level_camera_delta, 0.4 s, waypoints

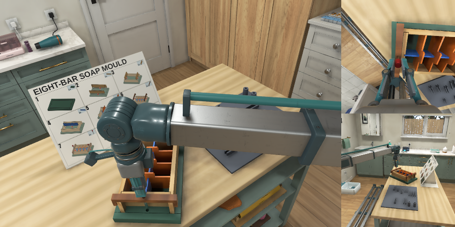R -130 524 356, 0 100 0, -2 0 100, 16. Base. Camera 657, -6 63 77, 99 10 0

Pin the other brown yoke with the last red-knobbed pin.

R500527500500500500484 B500500500
